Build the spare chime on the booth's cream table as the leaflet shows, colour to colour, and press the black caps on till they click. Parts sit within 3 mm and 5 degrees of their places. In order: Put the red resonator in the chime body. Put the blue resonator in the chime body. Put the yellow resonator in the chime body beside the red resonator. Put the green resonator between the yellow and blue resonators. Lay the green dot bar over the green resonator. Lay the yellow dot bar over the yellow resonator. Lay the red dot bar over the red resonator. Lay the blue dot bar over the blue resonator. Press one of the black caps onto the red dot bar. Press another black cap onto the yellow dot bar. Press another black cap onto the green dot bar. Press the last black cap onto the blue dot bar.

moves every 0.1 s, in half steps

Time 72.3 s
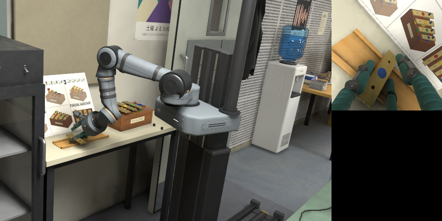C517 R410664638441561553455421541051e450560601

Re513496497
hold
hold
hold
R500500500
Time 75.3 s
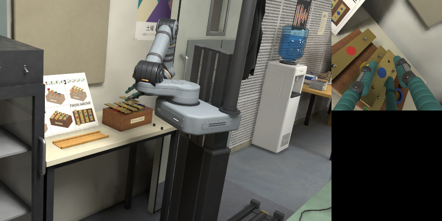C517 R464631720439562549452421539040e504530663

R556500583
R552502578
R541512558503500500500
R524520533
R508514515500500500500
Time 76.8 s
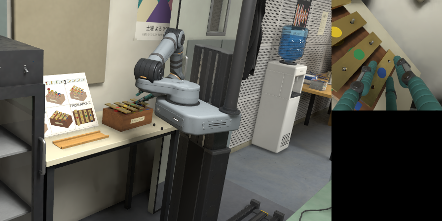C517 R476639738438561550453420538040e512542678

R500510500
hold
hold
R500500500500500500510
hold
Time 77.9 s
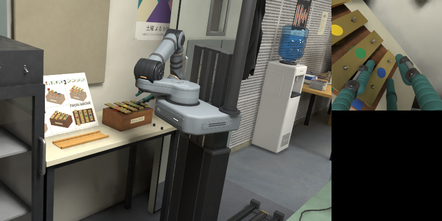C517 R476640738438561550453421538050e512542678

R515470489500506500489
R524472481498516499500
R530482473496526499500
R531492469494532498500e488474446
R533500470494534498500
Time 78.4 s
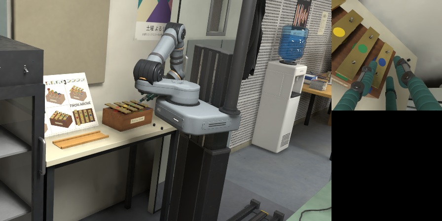C517 R482634733448563558459422548039e512534668

R534502469495532496500
R536502470495532496500e490478471
R536502470493534496500e487476478
R534506471493534496500e484480484
R533512470494534498500e484490484
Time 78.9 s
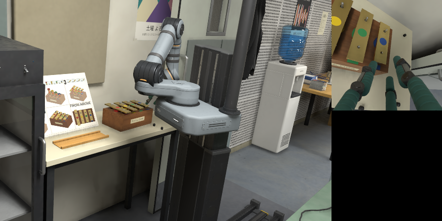C517 R493635723473568569477426563039e509529660

R531530469494532498500e488512495
R533556470495532496500
R528576476495526496500
R517586486497516497500
R508580494498508499500e505576544
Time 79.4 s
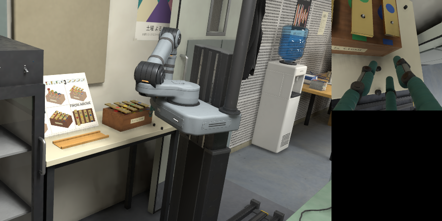C517 R499651717489570570490429570039e507540663

R503564497e510564545
R500540500
R500516500
hold
hold
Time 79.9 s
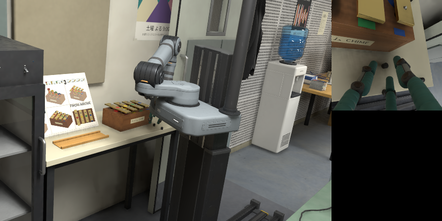C517 R500660717490571570490429570039e509549669

hold
R503512518500500500490
R506524534
R503528531
R500524521
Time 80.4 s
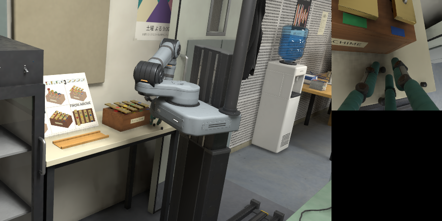C517 R501665723490571570490429570029e509553673

R499516510
hold
hold
R500500500500502500485
hold
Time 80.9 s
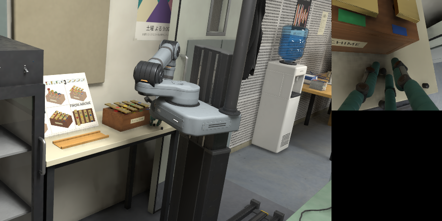C517 R501667723491571570491429570026e508555674

hold
hold
hold
hold
R501496498
R501480496500500500506
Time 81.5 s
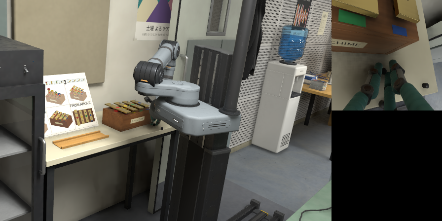C517 R501666723491571570491429570017e508555673

R499458492
R497432487500498500500
R493414484500496500500
R477408481500492500500
R458412478500488500500
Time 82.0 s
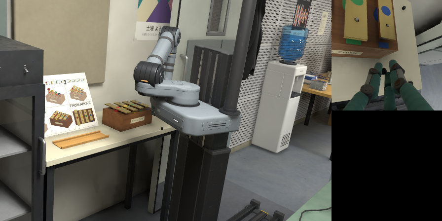C517 R498647719489571570489429570017e506536664

R434428476500482500500
R414448475500478500500
R401470475500474500500e453476460
R394484477500472500500e452488467
R394490477500472500500
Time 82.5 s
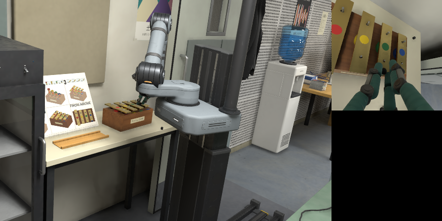C517 R476635712475571566474429566017e494524653

R394494477499470502500
R396494478499470502500
R400494479502472501500
R420494483502478501500
R443496486500484500500
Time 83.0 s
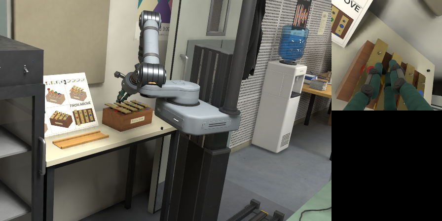C517 R449633706459571558459429557017e482524649

R471498494499492502500
R491500498
hold
hold
R488502514
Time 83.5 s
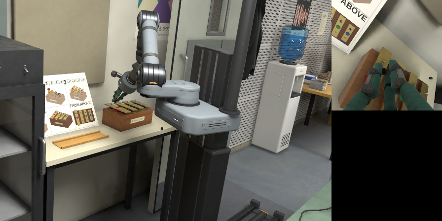C517 R445633705457571556457429556017e481524649

R475506526500500500490
R473508529
R479510525
R488512514
R497516503
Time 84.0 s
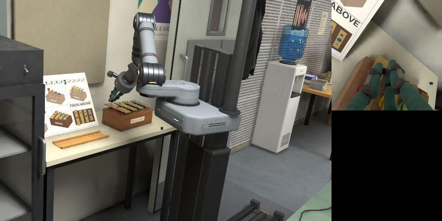C517 R440635712457571556457430556017e477527652

R500520500
R500524500
R500528500
R501528498
R500520497
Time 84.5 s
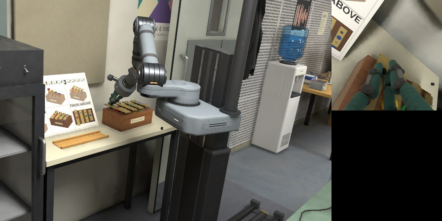C517 R440639712456569557458428555017e476531655

R498510499495500496509
R498500499
R501492498
hold
R501492498
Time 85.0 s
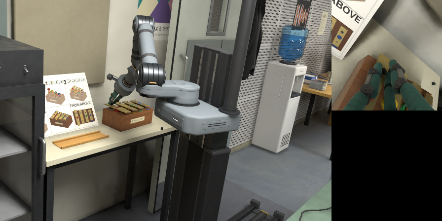C517 R440639712457571556456430556018e476530654

hold
hold
hold
hold
R501496498500500500511
hold
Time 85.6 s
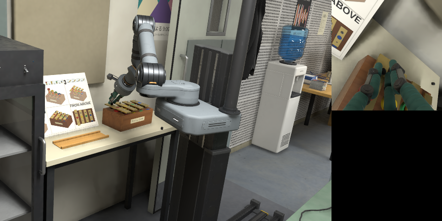C517 R440638712457571556456429556018e476529654

hold
hold
hold
hold
R503492497
